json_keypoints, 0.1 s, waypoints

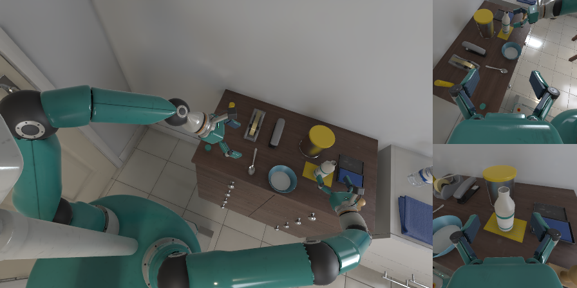R 563 -601 99, 90 32 -29, 34 -94 0, 96. L 470 -214 282, 27 -74 -62, -94 -35 0, 96. Camera 133 -236 891, 44 12 -89, 36 -93 5
{"right": {"points": [454.8, -640.0, 133.7, 543.3, -546.8, 98.4, 582.4, -656.0, 98.6]}, "left": {"points": [436.7, -126.0, 356.6, 415.2, -234.4, 282.2, 523.8, -194.4, 282.7]}}

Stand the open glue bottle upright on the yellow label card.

{"right": {"points": [428.5, -650.1, 177.7, 516.0, -556.2, 141.6, 556.1, -665.0, 142.3]}, "left": {"points": [437.6, -125.7, 356.9, 415.5, -234.2, 282.7, 524.4, -194.1, 282.4]}}
